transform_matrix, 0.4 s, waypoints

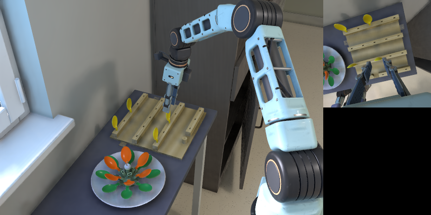R 484 -425 120, 15 1 -99, 0 -100 -1, 41. Base. Camera 81 586 968, 31 -72 -62, -92 -39 0
matrix: 0.989 -0.001 0.150 0.484 -0.002 -1.000 0.007 -0.425 0.150 -0.008 -0.989 0.120; gripper: 0.041
base: 0.000 0.000 0.000

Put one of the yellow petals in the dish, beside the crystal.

matrix: 0.984 -0.002 0.180 0.491 -0.001 -1.000 -0.006 -0.429 0.180 0.006 -0.984 0.074
